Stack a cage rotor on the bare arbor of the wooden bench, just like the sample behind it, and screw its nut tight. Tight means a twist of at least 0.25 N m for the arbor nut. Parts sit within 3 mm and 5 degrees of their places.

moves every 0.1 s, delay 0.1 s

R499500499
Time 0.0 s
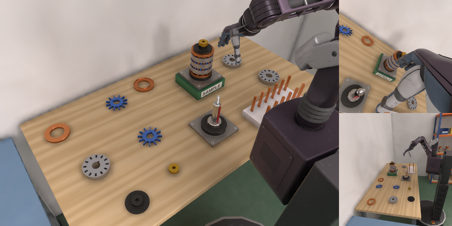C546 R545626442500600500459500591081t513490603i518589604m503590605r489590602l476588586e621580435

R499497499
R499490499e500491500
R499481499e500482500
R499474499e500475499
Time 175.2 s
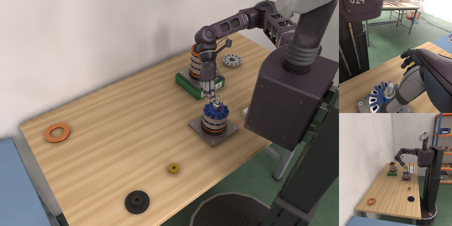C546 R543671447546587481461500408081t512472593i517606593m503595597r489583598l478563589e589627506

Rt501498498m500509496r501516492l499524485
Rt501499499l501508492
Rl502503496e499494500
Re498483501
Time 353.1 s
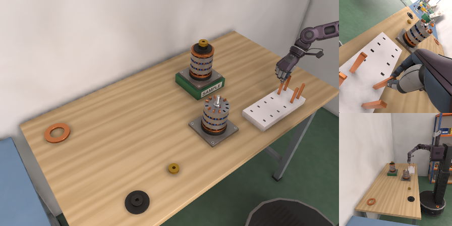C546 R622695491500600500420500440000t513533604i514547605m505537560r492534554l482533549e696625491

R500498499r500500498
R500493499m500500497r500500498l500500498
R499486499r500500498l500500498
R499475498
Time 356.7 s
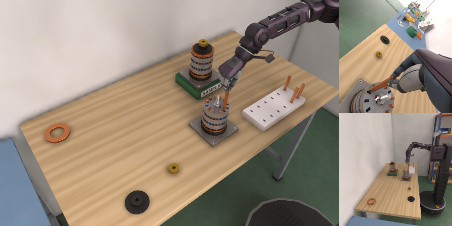C546 R549662438496600496418494443000t513534604i513547605m506538552r491536547l482535543e630604475

R502502499
R501503499
R500503499
R500503499
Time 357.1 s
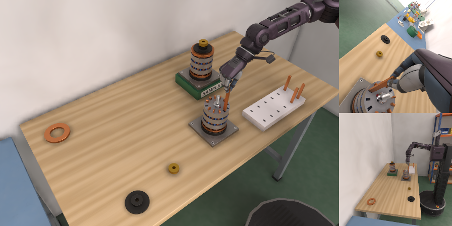C546 R550663438496600496418494443000t513534604i513547605m506538552r491536547l482535543e631604475

R500502498
R500502498
R500502498500501500500
R499503499500502500500
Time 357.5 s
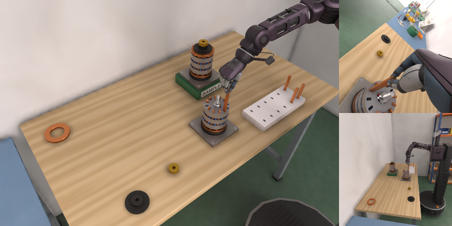C546 R550664438496600496418495443000t513534604i513547605m506538552r491536547l482535543e630605475

R499502499500502499500
R500501499
hold
hold
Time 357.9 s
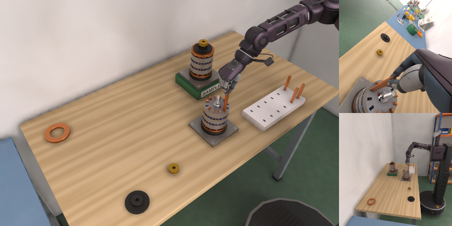C546 R549665438497600496417495445000t513534604i513547605m506538552r491536547l482535543e630605475

hold
R500504499500502500500
R499509499501503500500e497497497
R499516498501503499500e495500496
R499520498e493505496
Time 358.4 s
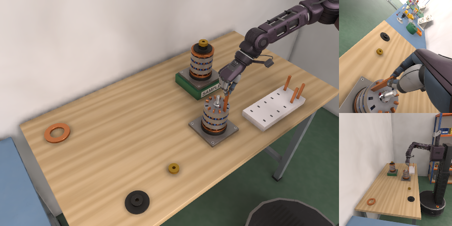C546 R550667439497600496415495447000t513534604i513547605m506538552r491536547l482535543e629605474

R499526498500501500500
R500529499500501500500
R500529499
R500525499
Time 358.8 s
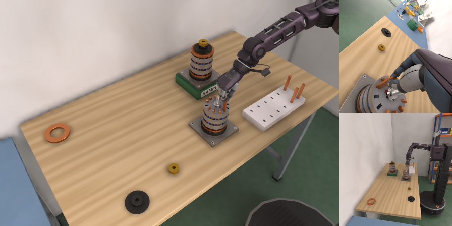C546 R549676438498600497414496449000t513533604i513547605m506538552r491536547l482535543e627609473

R500518499
R500512499
R500506499
hold
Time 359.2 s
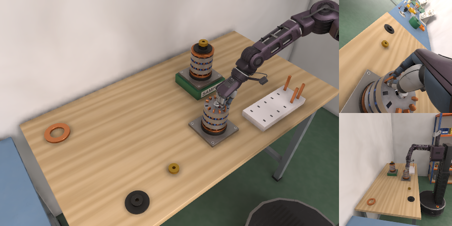C546 R549684438498600497414496449000t513533604i514547605m506538552r491536547l482535543e626614473

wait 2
Rt501507498i501493498
R499498499t500501500i500499500
R499496499t500498500i500502500
R500493499t500496500i499504500
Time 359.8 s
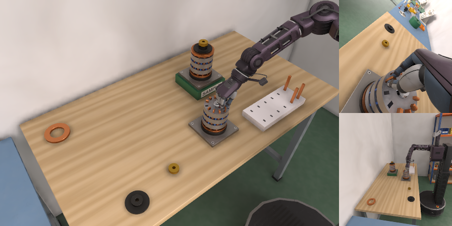C546 R549685438498600497414496449000t513532605i513547606m506538552r491536547l482535543e626614473

R501485499t500492499i499508499m500500502r500500501l500500501
R503476500i499506500m500498504r500500503l500499503
R512470504t500495500m500499506r500498505l500499502e513476506
R524469509500499500500t500499500m500500503r500499503l501499504
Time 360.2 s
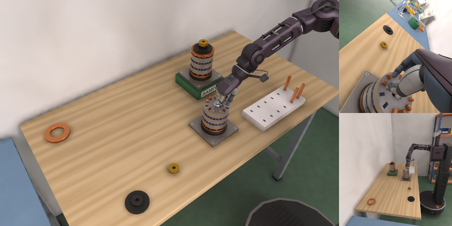C546 R549680439498600497414496449008t513525604i513554605m506538554r491536549l482534544e627611474

R538473516501498500500m500498504r500498503
R547478520501498499500m500499503r500499503l500499503
R553484524501498499500m500499503l500499502e552485523
R555489524500498499500r500500502e554491521
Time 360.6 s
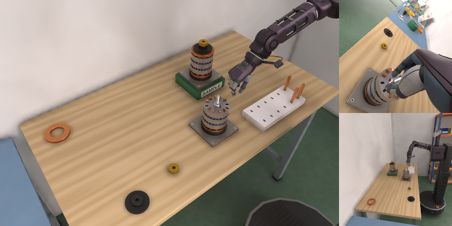C546 R562669444497600498415497447008t513524604i512555606m506535559r491534553l482533548e640601480

R555495524500497499500m500500502e556497519
R556498524m499501501l500500501
R556500524501498498500
R556500524501498498500m500501501
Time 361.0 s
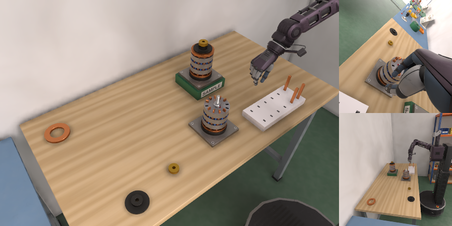C546 R583666455498600498416497445008t513524604i512555606m506536562r491534555l482532550e661599488

R556501524501497498500e561512504
R555504523e559512499
R551512522501498499500
R547522520501498499500
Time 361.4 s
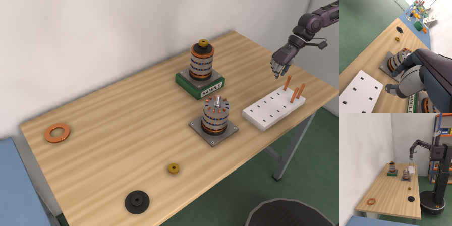C546 R605666465499600499418498443009t513524604i512555606m506536562r491534555l482532550e685603490

R544533519
R541538518500498498500
R538540517500498498500
R532538514501498499500e522518493
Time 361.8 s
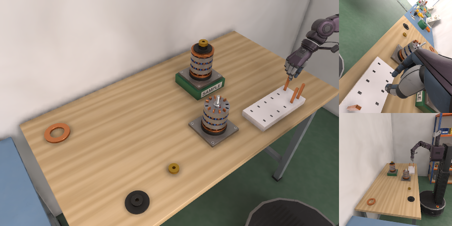C546 R622677473499600500419499441009t513524604i512555606m506537562r491534555l482532550e702613488

R521533509e511512496
R511529504
R503522501
R500516500
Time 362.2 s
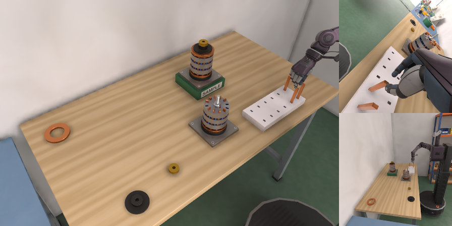C546 R632691477500600500420500440009t513524604i512555606m506537562r491534555l482532550e708619487

R499508499
hold
hold
hold
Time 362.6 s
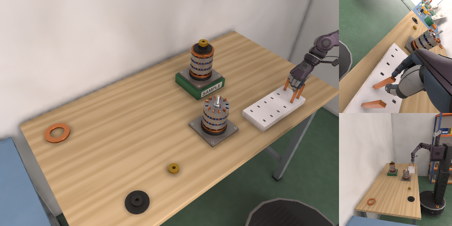C546 R632695477500600500420500440009t513524604i512555606m506537562r491534555l482532550e707621487

Rt500504500i501494500
hold
Rt500504500i501494500
Rt500504500i501494500
Rt500504500i501494500
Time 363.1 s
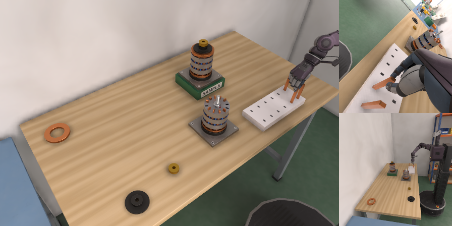C546 R632695477500600500420500440002t513528604i513549606m506537562r491534555l482532550e707621487

Rt500504500i501494499
Rt500502500i500496499
R500500499t501507498i501492497m500500499r500500499l501501499
Rt501513495i502487495m500500497r500500497l501500498
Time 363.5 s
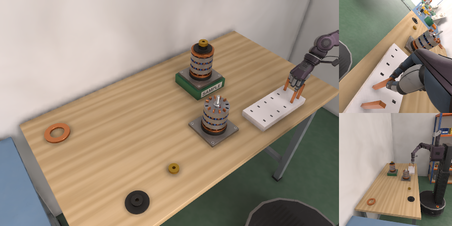C546 R632695477500600500420500440000t513530605i514545606m506537562r491534555l482532550e707621487

Rt501515494i502486494l501500498
Rt501515494i502485494m500500497l501500498
Ri503485494m500500497r500500498l501500498
R499496499r500500498
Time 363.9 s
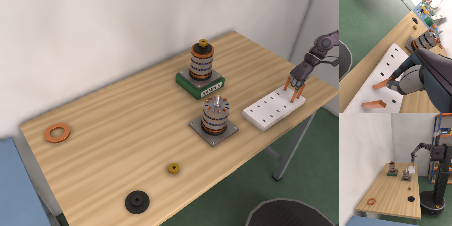C546 R632695477500600500420500440000t513531604i515544606m506537559r492534553l483533548e707621487

R500491499i499484493m500500497r500500498l500500498
R500482499
R500472499t503514495m500500497r500500498l500500498
R496464498500499500500
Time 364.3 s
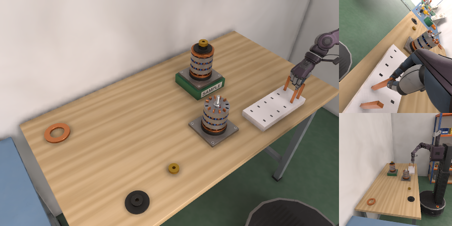C546 R632692477500600500420500440000t512531604i514544606m506537556r492534550l482533546e708620487

R490461495e500484499
R479468490500497500500i503485494m500501498r500501498l500501499e486484505
R465480485499494500500e467486512
R454490481499492500500e453491516
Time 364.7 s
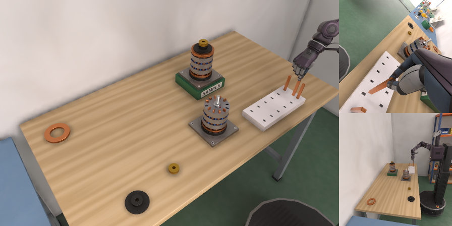C546 R629678476500600500421500438000t512531604i514544606m506537554r492534549l482533544e708614486

R448493478499491501500e446491514
R448489477499491501500
R450483477499492501500
R452477478499492501500
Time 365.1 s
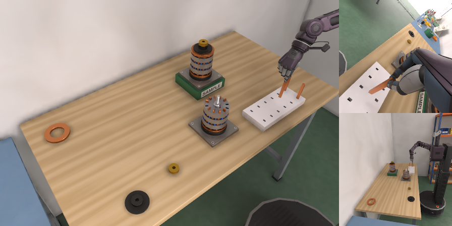C546 R610675468500600499429499430000t512531604i514544606m506538552r492534548l482534544e687610492

R453476478499492501500e451489498
R453475479499492501500
R451474478499492501500
R452475478499492501500
